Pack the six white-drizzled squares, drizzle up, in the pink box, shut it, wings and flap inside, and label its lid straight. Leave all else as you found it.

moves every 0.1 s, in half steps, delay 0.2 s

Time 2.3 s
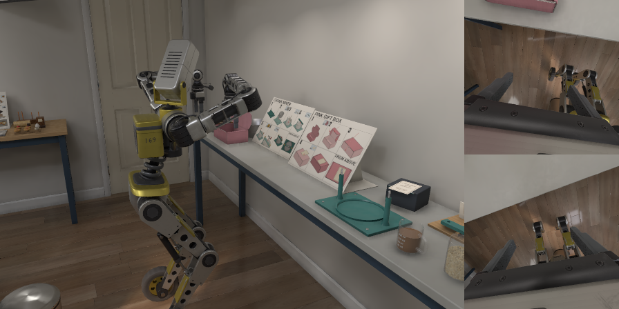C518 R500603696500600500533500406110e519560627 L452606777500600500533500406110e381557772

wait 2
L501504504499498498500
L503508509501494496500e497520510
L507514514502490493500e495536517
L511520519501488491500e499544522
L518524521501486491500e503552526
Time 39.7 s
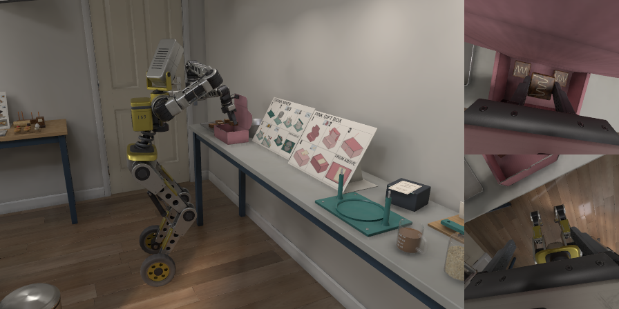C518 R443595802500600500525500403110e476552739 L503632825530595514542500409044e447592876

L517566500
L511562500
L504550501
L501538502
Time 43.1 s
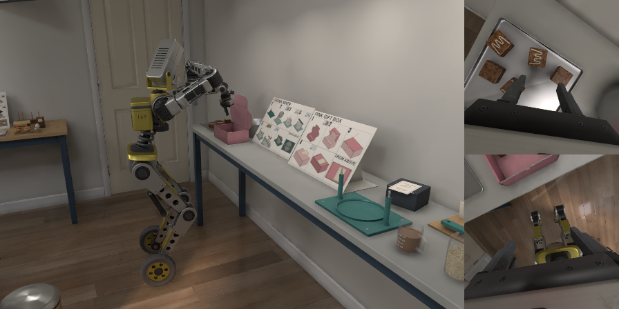C518 R443595802500600500525500403110e476551739 L499637907523595522569500427063e415595903

L512504517
L506502506
L505500502
hold
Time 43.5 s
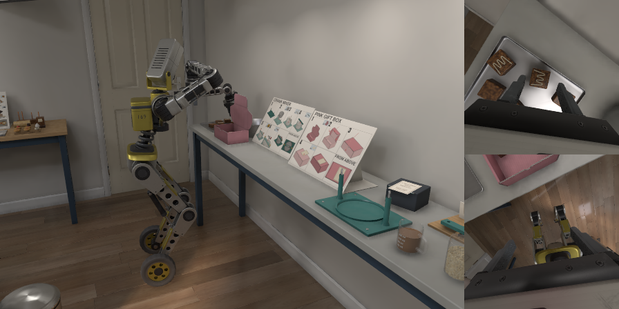C518 R443595802500600500525500403110e476551739 L504639917523595523571500430063e420595901

hold
hold
L501518502
L501536504
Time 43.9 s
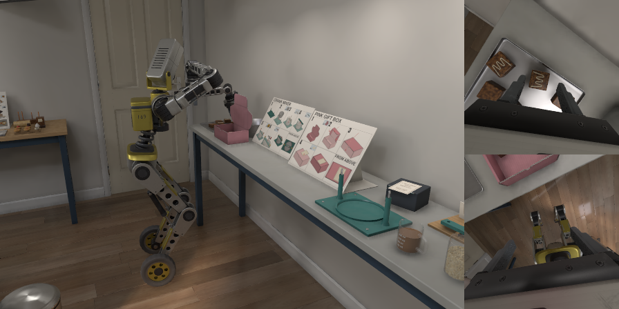C518 R443595802500600500525500403110e476551739 L505639917523595523571500430063e420595901

L503544503
L503544501
L500538500
L500528500
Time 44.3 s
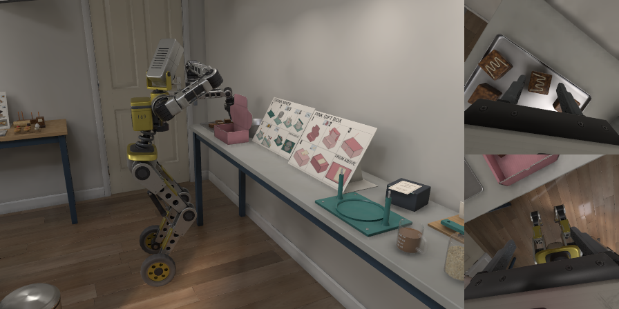C518 R443595802500600500525500403110e476551739 L505648917523595523571500430063e420599900

L500514500
hold
hold
L500500500500502500476
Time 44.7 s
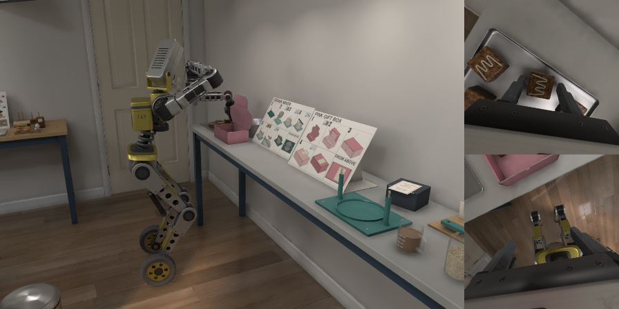C518 R443595802500600500525500403110e476551739 L505652917523595523571500430063e420600900

hold
hold
hold
hold
